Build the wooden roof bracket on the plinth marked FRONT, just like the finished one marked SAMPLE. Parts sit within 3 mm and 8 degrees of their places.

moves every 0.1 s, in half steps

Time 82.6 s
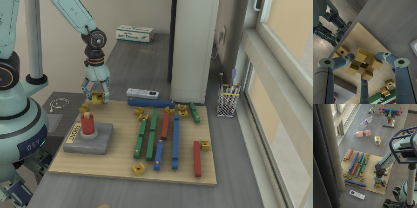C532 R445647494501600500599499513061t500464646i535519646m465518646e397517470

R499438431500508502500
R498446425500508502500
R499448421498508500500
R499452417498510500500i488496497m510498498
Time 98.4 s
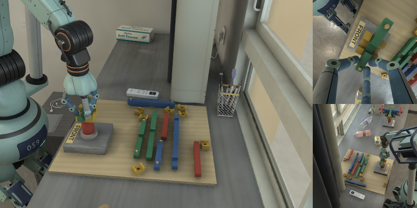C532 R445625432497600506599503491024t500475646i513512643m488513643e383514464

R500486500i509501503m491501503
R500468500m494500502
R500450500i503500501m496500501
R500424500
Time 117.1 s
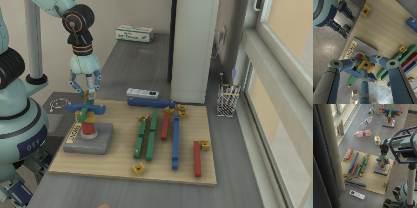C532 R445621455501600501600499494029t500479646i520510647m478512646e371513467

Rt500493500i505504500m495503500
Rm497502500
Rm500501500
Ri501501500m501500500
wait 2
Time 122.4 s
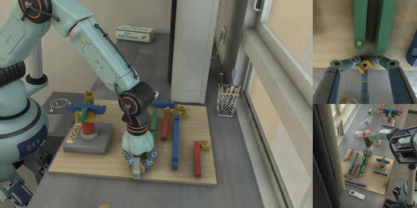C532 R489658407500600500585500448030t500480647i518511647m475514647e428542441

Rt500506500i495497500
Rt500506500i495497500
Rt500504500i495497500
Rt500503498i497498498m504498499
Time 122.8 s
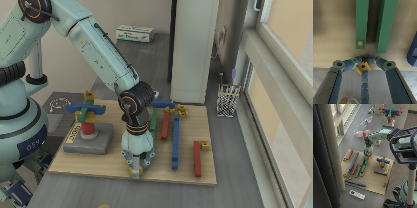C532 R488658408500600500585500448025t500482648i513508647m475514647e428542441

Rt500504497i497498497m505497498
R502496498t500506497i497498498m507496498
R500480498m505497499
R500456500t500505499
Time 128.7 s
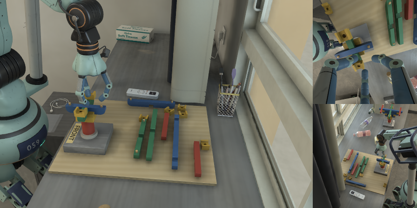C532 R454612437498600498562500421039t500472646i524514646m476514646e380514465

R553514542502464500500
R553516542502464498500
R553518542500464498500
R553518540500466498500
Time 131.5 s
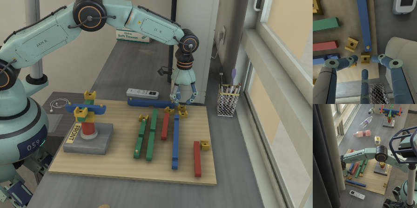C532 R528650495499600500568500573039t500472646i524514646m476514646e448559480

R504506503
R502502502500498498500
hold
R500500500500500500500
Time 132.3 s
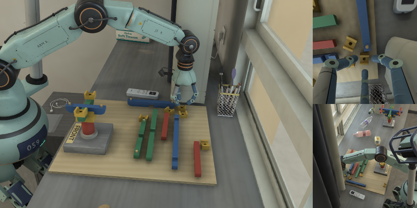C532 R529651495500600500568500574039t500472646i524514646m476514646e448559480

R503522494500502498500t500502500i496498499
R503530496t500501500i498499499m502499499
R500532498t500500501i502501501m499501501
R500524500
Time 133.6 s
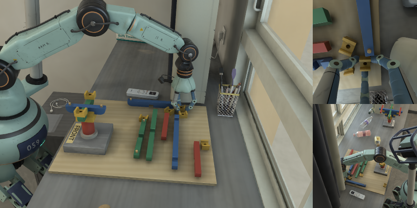C532 R529658495500600500568500573029t500478648i520512647m481511647e450562480

Rt500504498i496498498m503498498
R502494500m502499498
R502478500i497497498
R498458498500502500500
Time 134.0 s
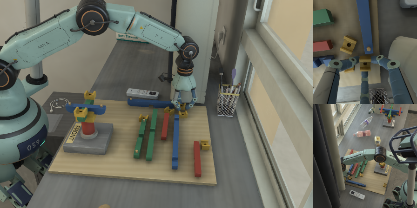C532 R529655495500600500568500573028t500479647i519512647m481511646e449561480

R493442495500504500500
R480438487500510500500
R461442473500522500500
R447450460500530500500
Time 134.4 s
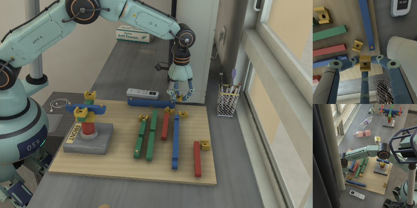C532 R523642490501600500576499565028t500479647i520512647m481511646e444552477

R441456456500534500500
R441462458500534502500
R439466457500534502500
R439468455500534502500
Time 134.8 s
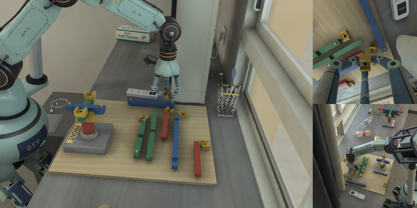C532 R510634481501600500590499543028t500479647i520512647m481511646e432538471

R439468455500534502500
R439470455500534502500
R439472455498534502500
R439472455498534502500
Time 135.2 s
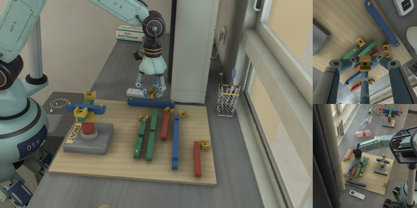C532 R497628471501600499598499518028t500479647i520512647m481511646e419528467

R439474455500534500500i497496499m501500500
R441476456500532500500
R441476458500534502500
R441476458500534502500
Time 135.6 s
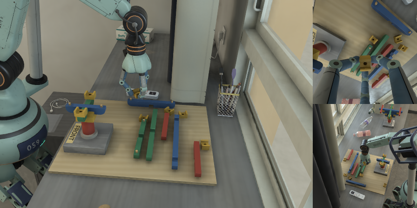C532 R484622462501600499600499493028t500479647i520512647m481511646e407521464

R441478456498534502500
R439480455498534502500
R439482455500534502500
R441484458500532502500
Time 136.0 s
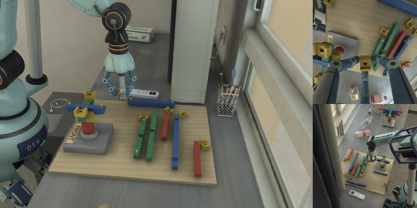C532 R471618452501600498595499468028t500479647i520512647m481511646e394517463

R441486458498532502500
R445488460498530500500
R452492465500528500500
R465498475500520502500
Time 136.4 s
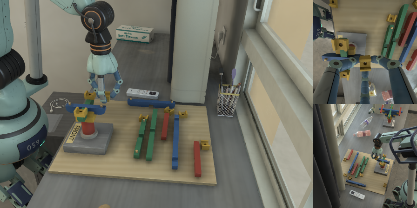C532 R460616444501600498585499448028t500479647i520512647m481511646e384514464

R478502483498514502500
R487504488498508502500
R493504495
hold
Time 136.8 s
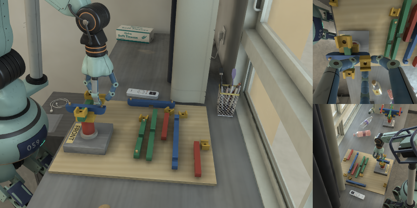C532 R457617442500600497583499444028t500479647i520512647m481511646e382514465

Ri497497498m500498500
hold
hold
hold
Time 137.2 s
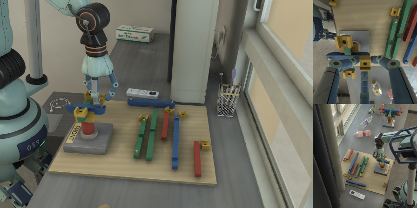C532 R457617442499600497583499444028t500478647i519512646m480510647e382514465

hold
R501506496502504498500
R501510494505506497500
R501512496505504497500m502500499
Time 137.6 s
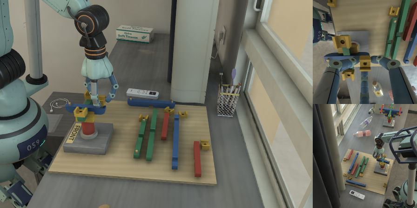C532 R457618441501600499581499442028t500478647i519512646m480510647e383514464

R500512498505504497500
R500512498
R500510500
R500506502
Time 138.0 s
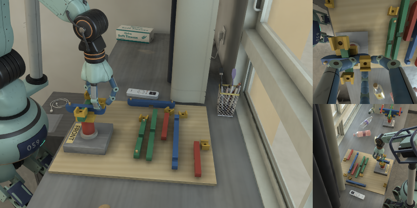C532 R457620441502600501580499441028t500479647i520512646m481511646e384514464

R500504500
hold
R500502500
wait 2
Ri498497499m501500500
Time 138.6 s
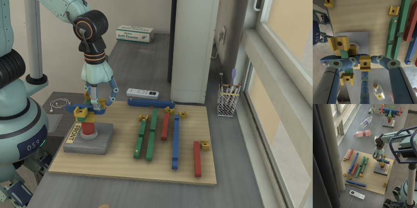C532 R457621441502600501580499441028t500479647i520512646m481511646e384514464

Rt500501500i499499500m501500500
Rt500499500i501501500m499501500
Rt500496500i503502500m497501500
Rt500495500i504502500m495502500
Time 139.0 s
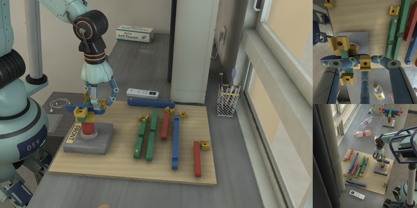C532 R457621441502600501580499441031t500477647i521513647m480512646e384514464

Rm497502500
Rt500497500i501500500m498501500
Rm499501500
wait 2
R500498500
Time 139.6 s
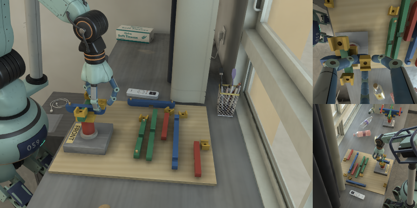C532 R457621441502600501580499441039t500472647i523514647m477514646e384514464

hold
R500492500
R500476500
R502460502500498500500
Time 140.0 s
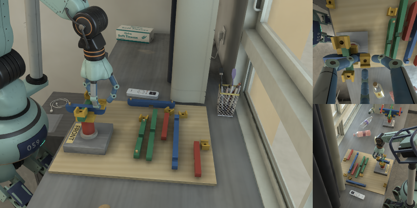C532 R457617441502600501580499441039t500472647i523514647m477514646e383514465

R511460508500496500500
R524470513500494500500
R545490524500488500500
R564508537500482502500
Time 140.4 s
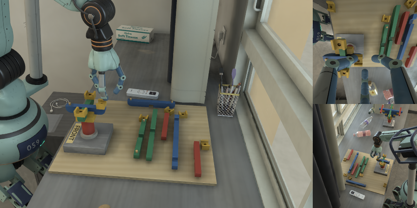C532 R464613445502600500584499446039t500472647i523514647m477514646e384514464

R573520542500480502500i501500500
R579528545500478500500
R579532545500478498500
R577536545500478498500
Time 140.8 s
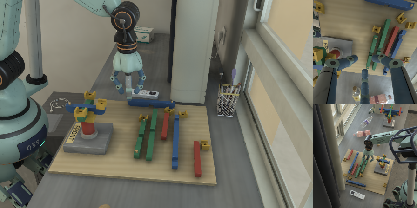C532 R481619455501600500592499461039t500472647i524514647m477514646e399519462

R578538547500476500500
R578540547500478500500
R577540545500478498500
R575542543500478498500
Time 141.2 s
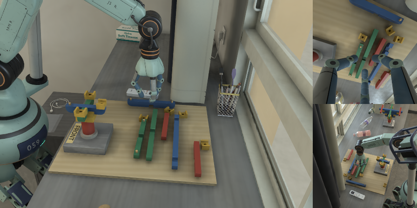C532 R498627465500600500597500477039t500472647i524514647m477514646e417527464

R575544543500480498500
R577546545500480500500
R575546543500478500500
R571546540500480498500
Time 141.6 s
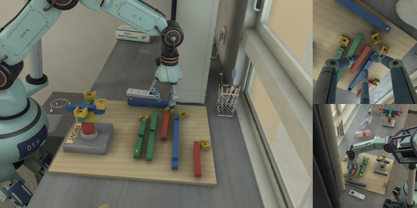C532 R514637474499600500600501493039t500472647i524514647m477514646e433539468

R566546537500482498500
R560544534500484498500
R549538527500486498500
R537532521500488498500
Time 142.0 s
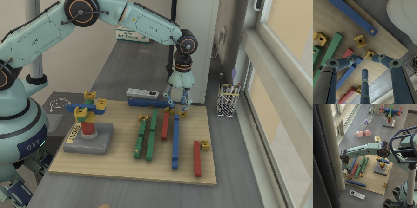C532 R526646481499600500600501505039t500472647i524514647m477514646e444552473

R524526515500492498500
R515518508
R508510503
R504506501
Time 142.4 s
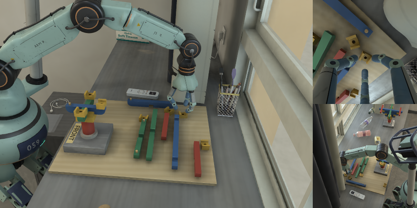C532 R529650483500600500600500507039t500472647i524514647m477514646e448557474

hold
hold
R500500500500498500500
hold
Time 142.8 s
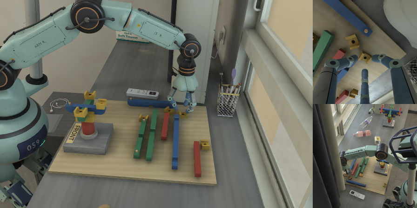C532 R529650483500600500600500508039t500472647i524514647m477514646e448558474

hold
R500512500t500499500m499501500
R500524500502500500500
R500534500
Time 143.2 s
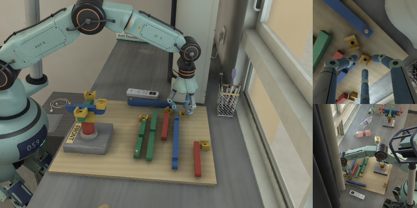C532 R529653483500600500600500508040t500472647i524514647m476514646e448559474

R500534500
R500526502
R500516500
hold
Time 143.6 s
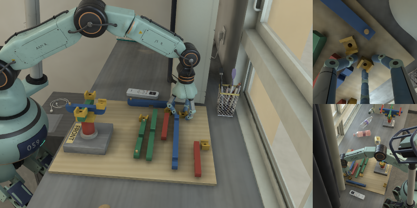C532 R529658483500600500600500508040t500471647i524514647m476514646e450561474

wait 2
Rt500506500i495497500m504497500
hold
Rt500506500
Rt500506500i495497500m504498500
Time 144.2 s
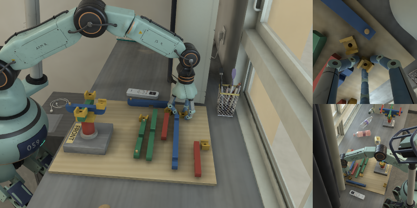C532 R529658483500600500600500508031t500477647i520511647m479512647e450561474

Rt500506500i495497500m504498500
Rt500501499i498499499m501500499
Rt500502498i495498497m504498498
hold
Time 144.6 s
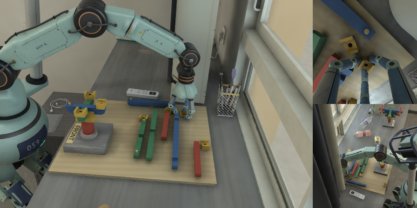C532 R529658483500600501600500508027t500480646i519510647m479511646e450561474

R500492500i496498498
R500476502i497499499
R492454499500498500500
R481436493500492500500
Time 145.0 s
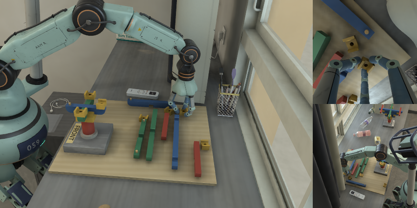C532 R529653483500600500600500508026t500480646i518510646m479511646e448558474

R464426485500484500500
R445430476500478500500
R429436470500472502500
R423444469500468502500
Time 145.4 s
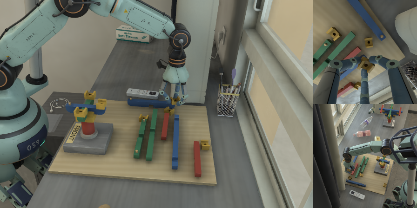C532 R518638478500600501597500524026t500480646i518510646m480511646e437543470

R421450469498468502500
R418454467498466502500
R416456466500466502500
R416458464500466502500
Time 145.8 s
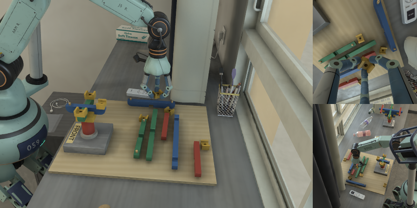C532 R500628472501600500588499547026t500480646i518510646m480511646e421529467

R414460464497464504500
R416464466497464504500
R416466466500464502500
R416470464500466502500
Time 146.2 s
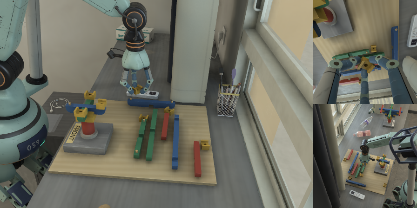C532 R482620464500600499572500569026t500480646i518510646m480511646e403520464

R416472464498466502500
R418476467497466504500
R418478467497464504500
R416482466498464502500
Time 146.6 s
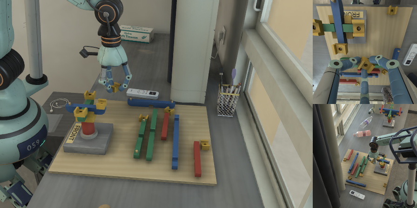C532 R464614457500600499552501585026t500480646i518510646m480511646e385514464

R414486464500466502500
R414492464500466502500
R420498467498466502500
R423506469498468502500m505499499
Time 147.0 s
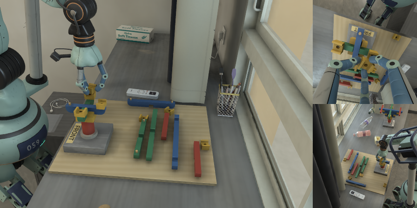C532 R445612449500600498529501596026t500480646i518510646m480511646e368513468

R433510473498472502500
R445514476498476502500
R458516482498482502500
R473516488498490502500m504499498
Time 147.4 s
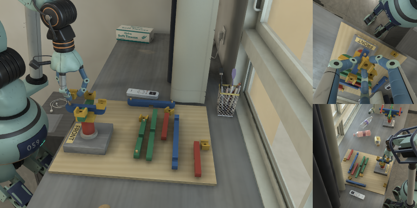C532 R433615444500600498511502599026t500480646i519510646m480511647e360513473

R487512494500494502500
R494508497t500501500
hold
hold
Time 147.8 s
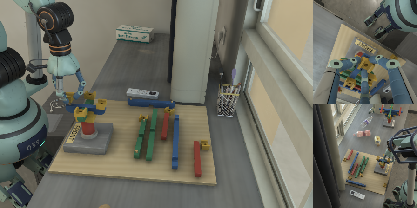C532 R431617443500600498508502600026t500480646i519510646m480511646e360513474

hold
hold
Ri496500499
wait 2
R503506494504502501500
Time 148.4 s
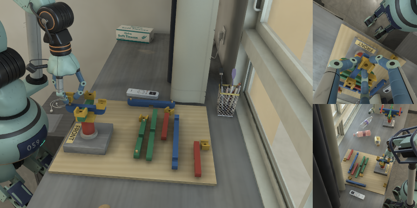C532 R431617443500600498508502600026t500481646i519510647m480511646e360513474

R503512492508504499500
R503512494
R500512498502500500500
R498510500
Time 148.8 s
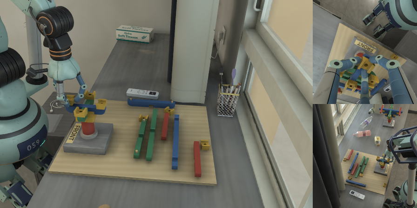C532 R432620442500600501510499600026t500481646i519510647m480511646e364513473

R500508500
hold
hold
hold
Ri498499500m502500500
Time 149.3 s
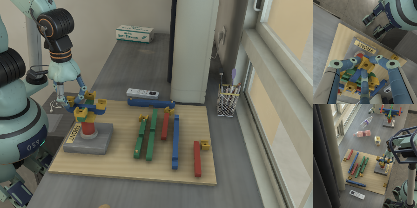C532 R431621442500600502509499600026t500481646i519510647m480511646e364513473

Rt500501500i499500500m501500500
Rt500498500i502501500m498501500
Rt500495500i504502500m496502500
Rt500494500i504503500m496502500
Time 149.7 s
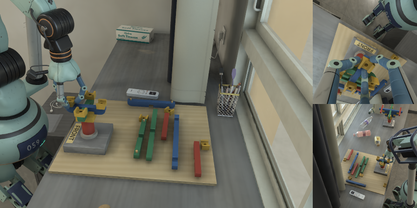C532 R431621442500600501509499600030t500479646i520511647m478512646e364513473

Rt500495500
Rt500497500m500501500
Rt500498500
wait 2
R500498500
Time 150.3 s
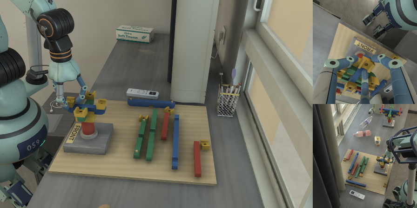C532 R431621442500600501509499600038t500473646i523513647m476514647e364513473

R500496500
R500484500
R500462500
R506450497500506500500
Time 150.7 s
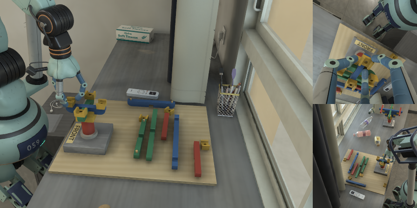C532 R432616442500600501510499600038t500473646i523513647m476514647e362513474

R521450493500518500500
R536462489500528500500
R544474486500534500500
R546486486500536500500
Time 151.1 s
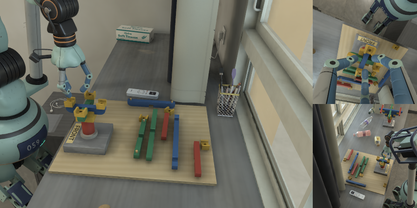C532 R438608440500600501528499596038t500473646i523513647m477514647e364513473

R546492486500536500500
R544496486500534500500
R544500486500536500500
R547504484500538500500
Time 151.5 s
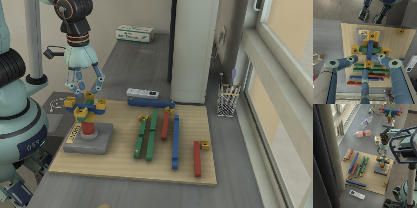C532 R448607437500600501553499585038t500473646i523513647m477514647e373513469

R546510486500536500500
R546514486500536498500
R546518486498536498500
R546522486498536500500
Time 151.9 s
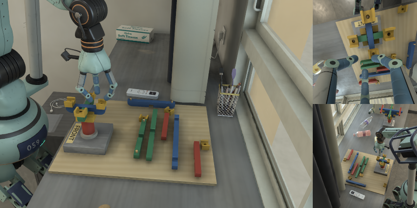C532 R458610434500600501574500567038t500473646i523513647m477514647e383514464

R544528486500534500500
R547534484500536498500
R547538484500536498500
R546544486500536500500
